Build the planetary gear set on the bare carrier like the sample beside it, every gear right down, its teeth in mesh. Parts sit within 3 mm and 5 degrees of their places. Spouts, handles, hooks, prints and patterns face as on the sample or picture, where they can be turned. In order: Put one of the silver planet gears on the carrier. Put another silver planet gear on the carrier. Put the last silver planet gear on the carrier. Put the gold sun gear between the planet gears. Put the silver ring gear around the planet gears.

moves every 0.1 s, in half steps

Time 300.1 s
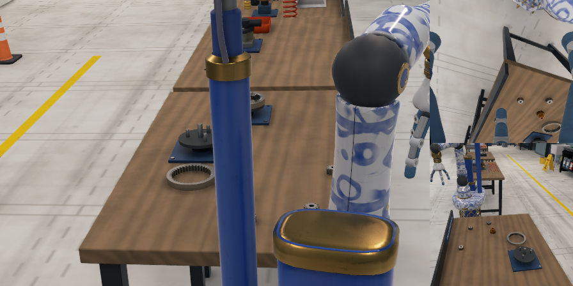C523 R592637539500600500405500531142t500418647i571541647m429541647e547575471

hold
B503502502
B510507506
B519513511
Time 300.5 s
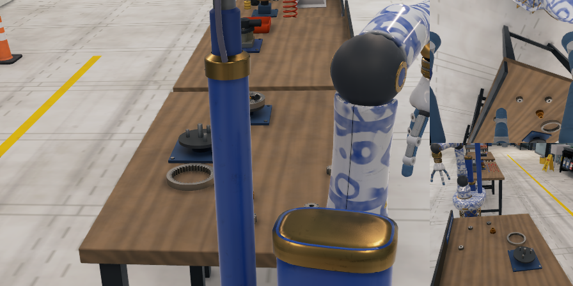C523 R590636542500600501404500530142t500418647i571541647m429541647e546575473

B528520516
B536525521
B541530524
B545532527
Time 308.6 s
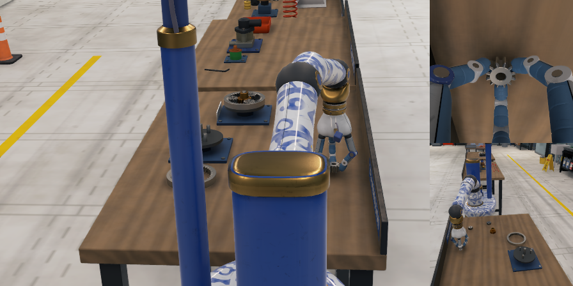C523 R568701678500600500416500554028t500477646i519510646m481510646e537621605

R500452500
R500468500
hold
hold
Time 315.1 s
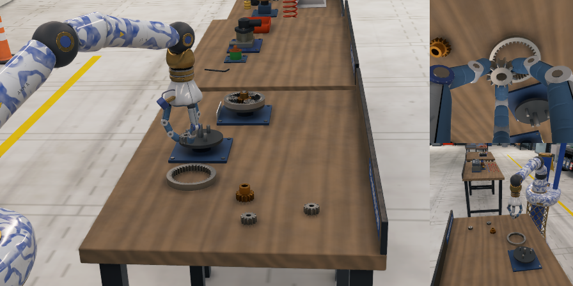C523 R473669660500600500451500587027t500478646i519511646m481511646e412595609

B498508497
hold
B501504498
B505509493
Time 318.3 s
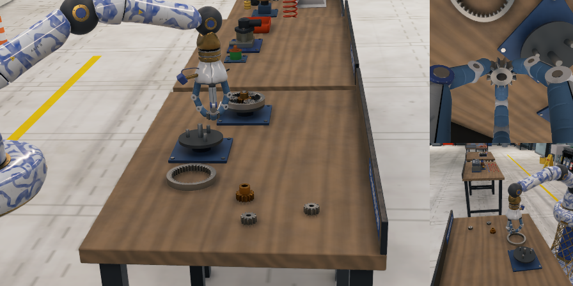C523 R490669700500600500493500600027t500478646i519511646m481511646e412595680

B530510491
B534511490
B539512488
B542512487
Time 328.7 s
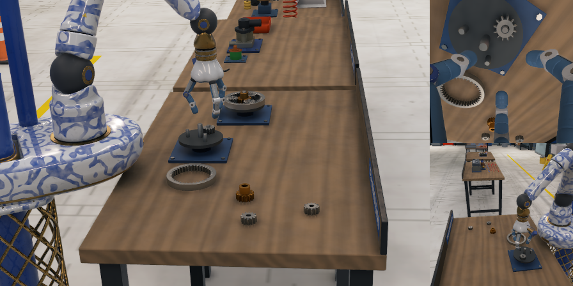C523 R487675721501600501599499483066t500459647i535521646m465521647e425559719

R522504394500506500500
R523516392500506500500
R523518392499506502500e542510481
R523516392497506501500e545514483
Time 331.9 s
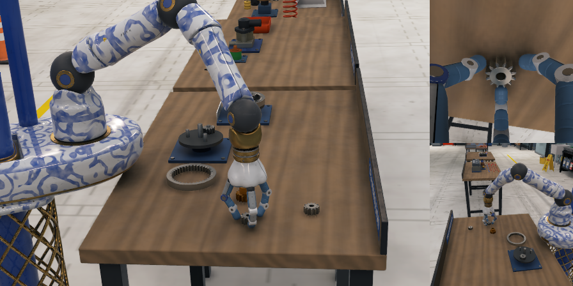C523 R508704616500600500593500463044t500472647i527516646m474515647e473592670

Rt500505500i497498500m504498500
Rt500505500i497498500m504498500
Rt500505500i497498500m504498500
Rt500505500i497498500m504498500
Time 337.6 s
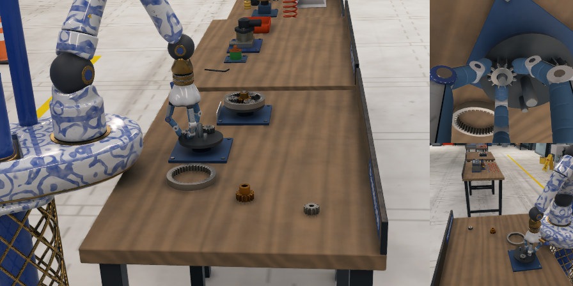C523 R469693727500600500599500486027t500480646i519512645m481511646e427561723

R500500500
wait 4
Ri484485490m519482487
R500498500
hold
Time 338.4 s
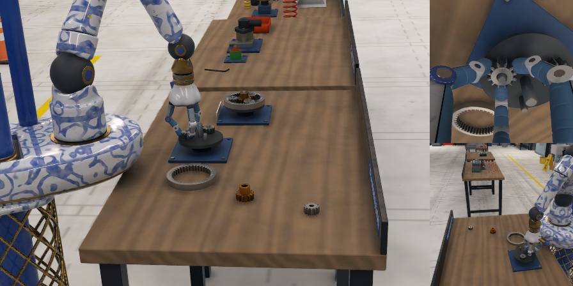C523 R469693727500600500599500486028t500479646i519511645m481511646e427561723

R500500500
hold
hold
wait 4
Rt500514494i490490495m513489493
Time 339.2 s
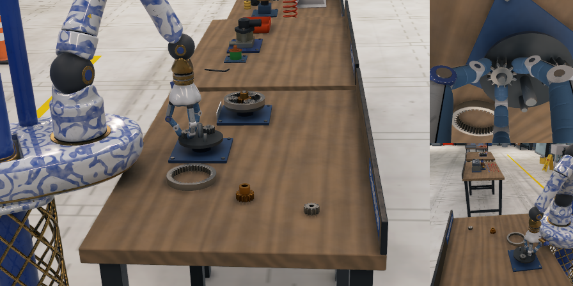C523 R469693727500600500599500486028t500479647i519511645m481511646e427561723

R498502499t500503499i497498499m503497499
R498502499500498500500t500499500i501500500m499500500
Rt500499500i501501500m499500500
Rt500498500i501500500m498500500
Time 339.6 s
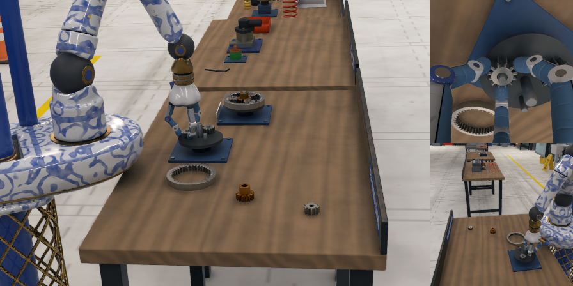C523 R469693727500600500599500487032t500477647i521513646m479513646e427561723

R500498500t500498500i502501500m498500500
R500484500t500491500i506503500m494503500
R501462498t500485500i513507500m487506500
R504434493500502500500t500484500i514508501m487508500
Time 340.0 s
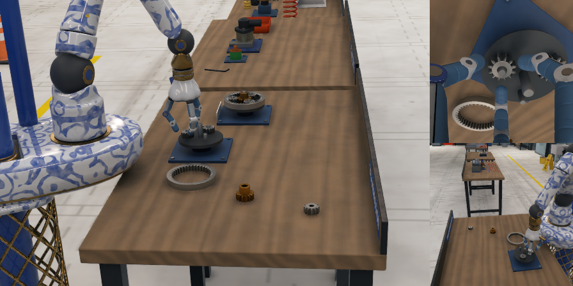C523 R469688726500600500599500487051t500466647i529517646m471516647e424559721

R511418486500504500500t500490500i509505501m491505500
R529428464m496503500
R549448438497504501500
R561478422497506501500
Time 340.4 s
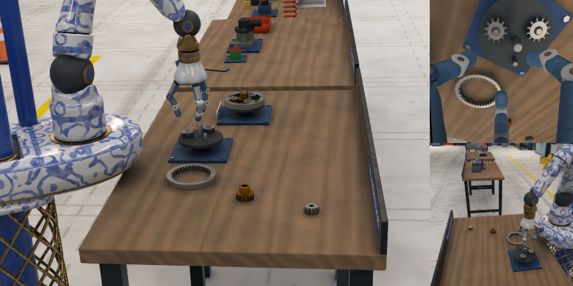C523 R476675717500600500599500484065t500459647i535520647m465520647e419554711

R565500416500506500500
R566514414500506500500
R566516414498506499500
R565516416498506499500e565528504
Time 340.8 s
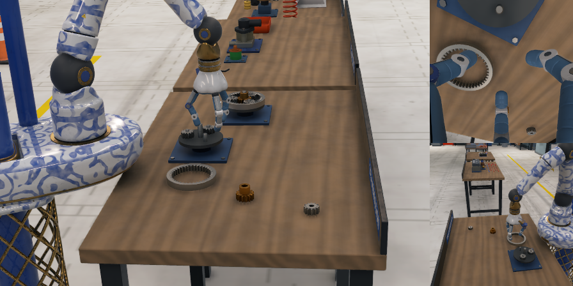C523 R490677699499600500598501480065t500459647i535520647m465520647e431558711

R565516416e568530497
R565516416499504497500e570532489
R566516414499506497500e570534481
R564516415498506499500
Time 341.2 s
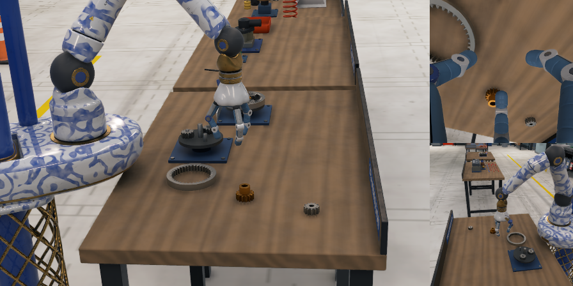C523 R504680681500600500597500476065t500459647i535520647m465520647e446565709

R566516414500506500500
R565516416501506498500
R566516414499506497500
R565516416499504497500
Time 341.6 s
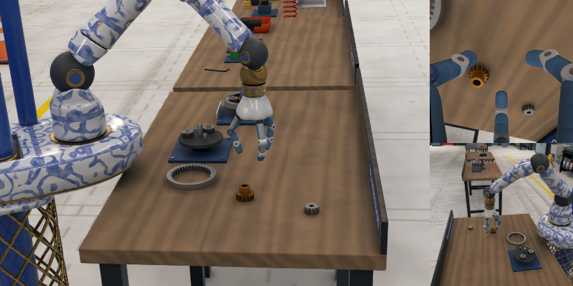C523 R517684663499600500596501472065t500459647i535520647m465520647e460574701

R565514416499504497500
R566516414499506497500
R565516416499506497500e550564448
R565516416499506497500
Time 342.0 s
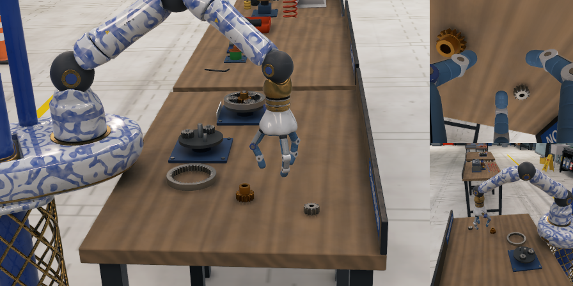C523 R531687646499600500595501469065t500459647i535520647m465520647e471586690

R566514414498506499500
R564514417499506497500
R560514424499504497500
R547510442499504497500
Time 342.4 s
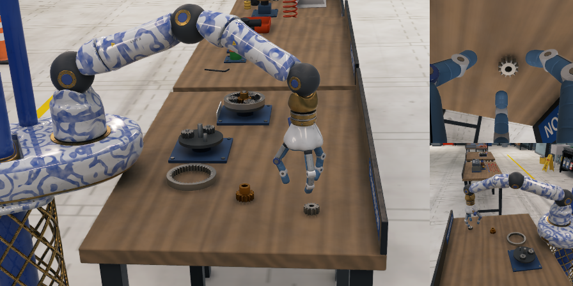C523 R543690629499600500594501466065t500459647i535520647m465520647e479603675

R534508460
R517502480
R506500494
hold
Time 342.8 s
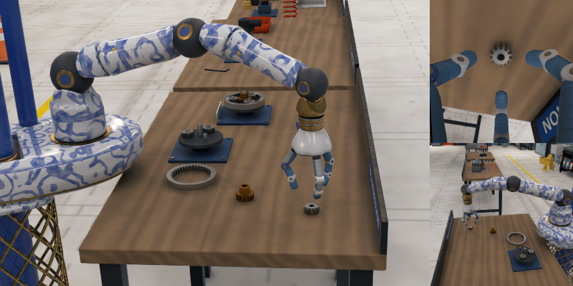C523 R546691625500600500594500465065t500459647i535520647m465520647e480610669

hold
hold
hold
R499514497t500506500i495497500m504497500
R499530495
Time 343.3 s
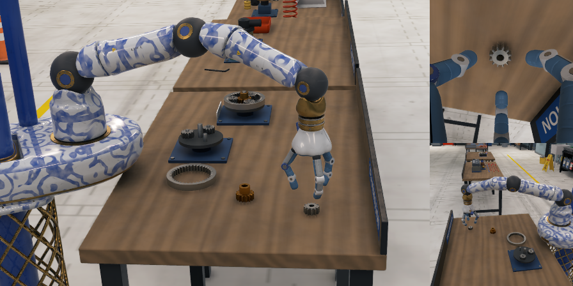C523 R546692625500600500594500465064t500460647i535520647m465520647e480610669

R499546495t500506500i495497500m504497500
R499552497t500506500i495497500m504498500
R501546498t500506500i495497500m504498500
R501536498t500506500i495497500m504498500
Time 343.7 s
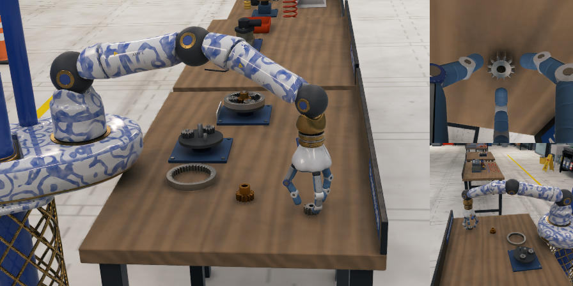C523 R546702624500600500594500465049t500468647i528516647m471517647e481616668

R498520499t500506500i495497500m504498500
Rt500506500i495497500m504498500
Rt500506500i495497500m504498500
Rt500506500i495497500m504498500
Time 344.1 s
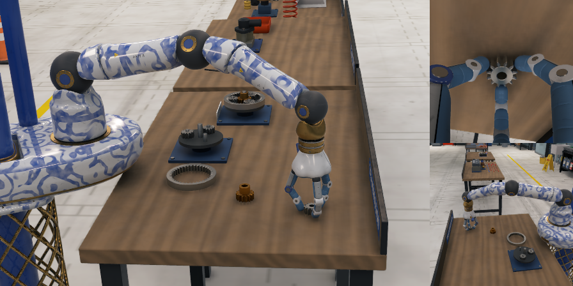C523 R546704624500600500594500465037t500476647i523513647m475514647e482617668

Rt500506500i495497500m504498500
Rt500501499i499499499m504497500
Rt500500499m504497500
Rt500508497i491494496m506496497
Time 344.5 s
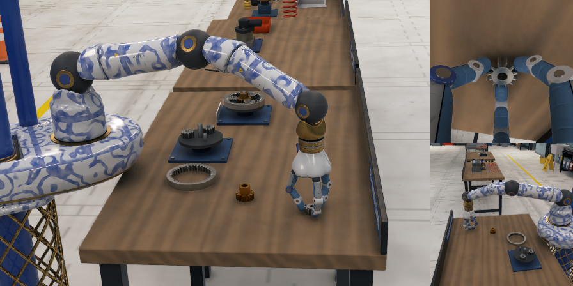C523 R546704624500600500594500465033t500477647i522513647m478512647e482617668

Rt500516494i482489492m514492493
Rt500523490i474485486m522488487
Rt500522489i475484485m522487487
R499494502
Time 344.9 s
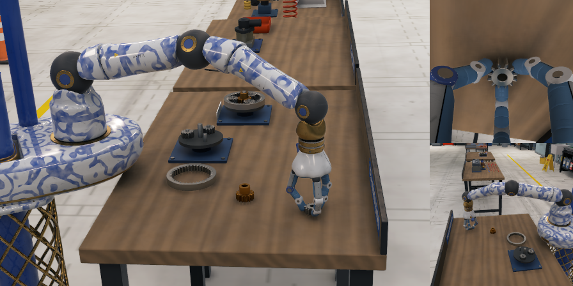C523 R546704624500600500594500465028t500480647i518513646m480512646e482617668

R497480505t500520490i477483486
R491466515
R474456538500498500500e490434550
R457452563500494500500e484412572
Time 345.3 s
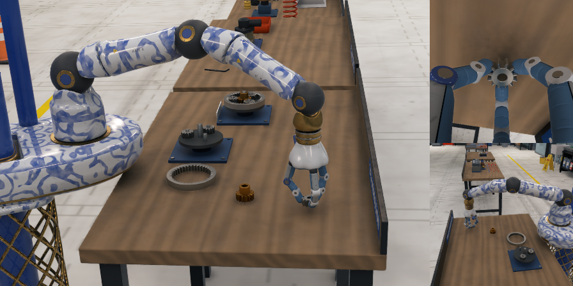C523 R544698627501600500594499466027t500480647i518513646m480512646e481609672

R444456581499494502500e475408580
R437464588501494503500e467414578
R435472592501494503500i478482486
R437474593501494503500
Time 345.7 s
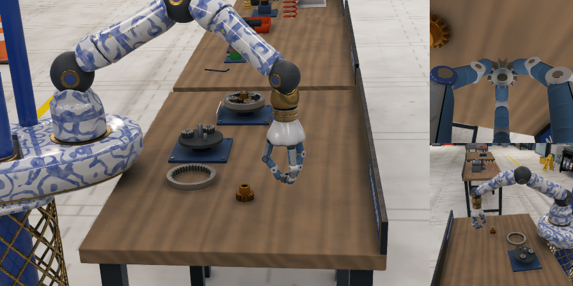C523 R532691645501600500595499470027t500480647i518513646m480512645e474590689

R435474592501494503500
R435474592501494503500
R434474593500494500500
R436474594500494500500
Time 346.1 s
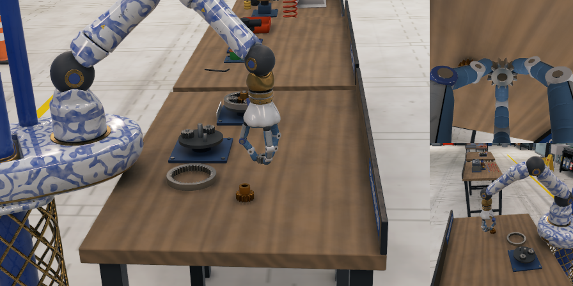C523 R519686664501600500597499474027t500480647i519512646m481512645e462576701

R436474594501494503500
R438474591501494503500e435458545
R435474592501494503500
R435474592501494503500
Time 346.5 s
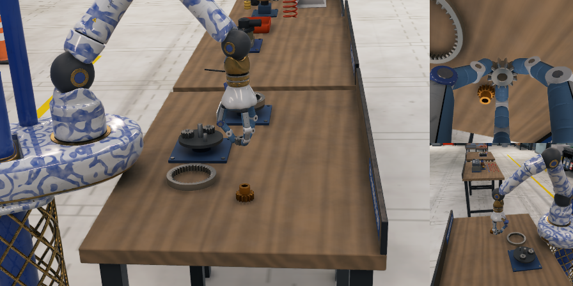C523 R505681683501600500598499478027t500480647i519512646m481512645e447566710

R436476590501494503500i478481486m520486489
R437476593500492500500
R436478594500494500500
R438490591501494503500
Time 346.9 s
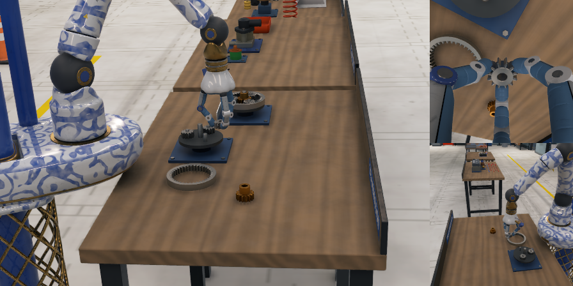C523 R494677700501600500598499482027t500480647i519512646m481512645e432559713

R442512584501494503500
R452532567502494501500
R471542541502496501500
R489540514
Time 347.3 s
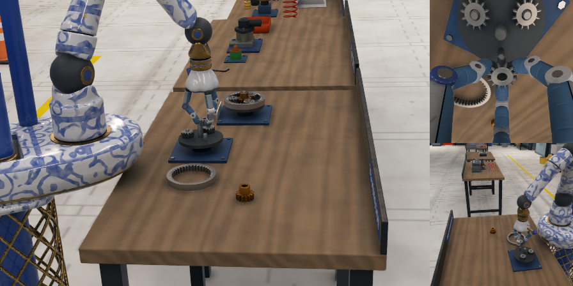C523 R483680716501600500599499486027t500480647i519512647m481512645e427559717

R499524502e513512517
R500506500500500500500
hold
R501498498
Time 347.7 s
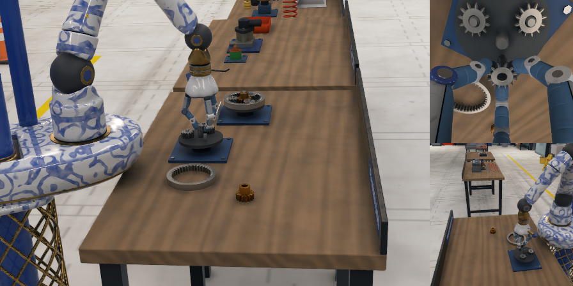C523 R482684717500600500599500487027t500480647i519512647m481512645e429560719

hold
Ri478481485m519485488
R500502500502500501500
R501508498503500502500
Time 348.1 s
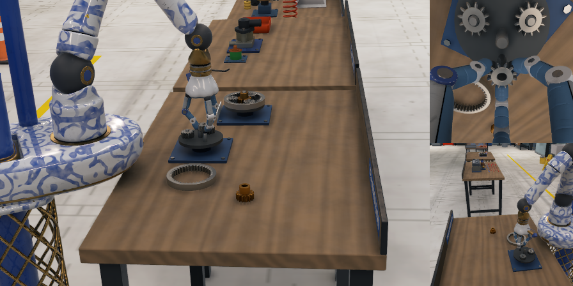C523 R482685717500600500599500487027t500480647i519511646m481512645e429560719

R501510498504500500500
R501510498
R498510499502502501500
R498512499
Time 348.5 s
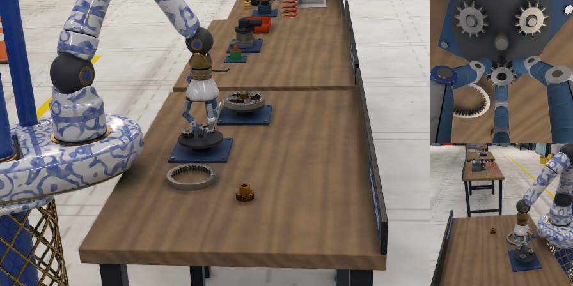C523 R482687717499600502599501486027t500479647i519511646m481511645e432561719

R500512500
R500510500t500521489i479481486m518486489
R500510500
R500510500
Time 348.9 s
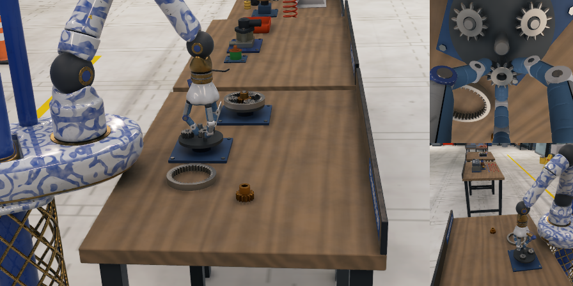C523 R482689717499600503599501486027t500479647i519511646m481511645e434562720

R500510500
R498510499
R498512499
R500512500
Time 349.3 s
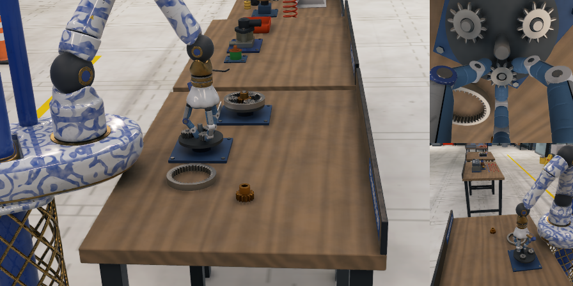C523 R482692717499600502599501486027t500479647i519511646m481511645e435563720

R500510500
R500510500
R500510500
hold
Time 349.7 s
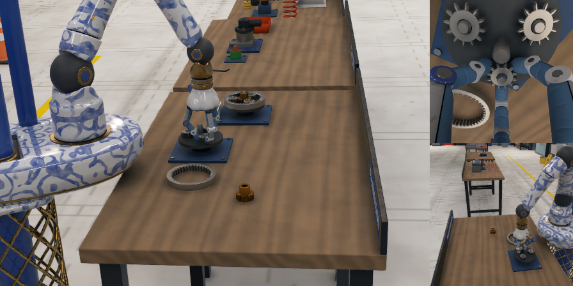C523 R482693717499600503599501486027t500479646i519511646m481511645e437564721

R500500500m517486490
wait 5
R500500500
hold
hold
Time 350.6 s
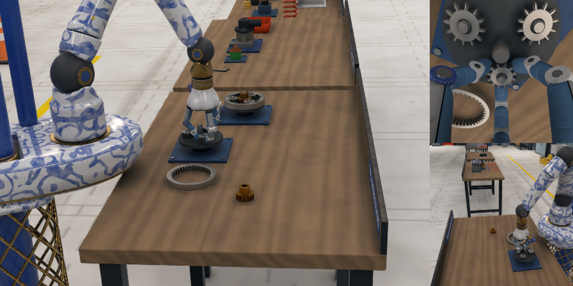C523 R482693717499600503599501486027t500479647i519511646m481511645e436564720

Rt501522489m516486490
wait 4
Rt501520490i480485488m515488492
R498502499500498500500t500509497i491492496m507494497
Rt500499500i500500501m500500501
Ri501500500m499500500
R500502500t500499500i501500500m499501500
R500498500t500498499i502500499m499501499
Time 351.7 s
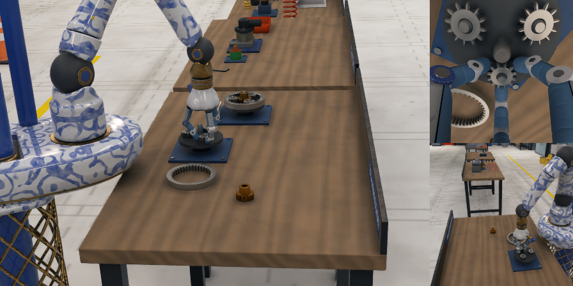C523 R482693717499600503599501487032t500477647i521512647m479512646e436564720

R500484500t500496499i503501499m497502499
R501462498t500489499i509505499m490505500
R502432492498506499500t500485500i513507500m487507501
R507416481498512499500t500489500i510506500m490505501
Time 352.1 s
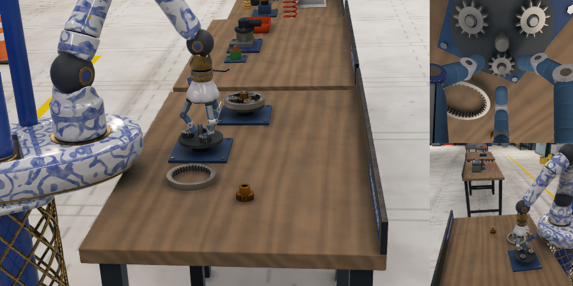C523 R483685716499600502599501485050t500467646i528516646m471516646e431560718

R518430450500516500500m496503501
R532454421499520502500t500499500
R539486402497522501500
R538508399497520501500
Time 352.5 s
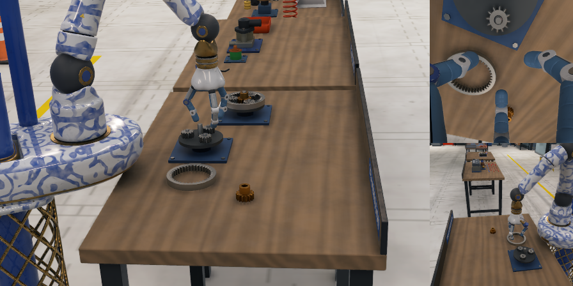C523 R488675702499600502596501472061t500461646i534519646m467519647e429557711

R537520396498520499500
R537522396498520499500e563526489
R538522395498522499500e567532487
R539520397498520499500
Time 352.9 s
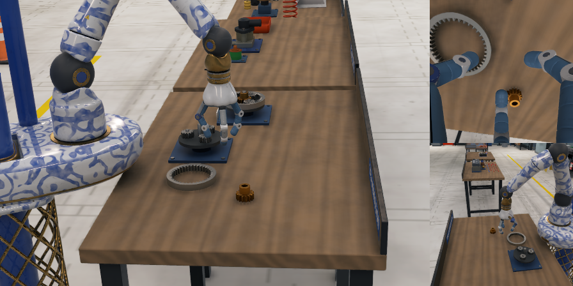C523 R495680680500600502591501458061t500461646i534519646m467519647e443563708

R539520397498520499500
R539520397498520499500
R536522402498520499500
R534520406497518498500
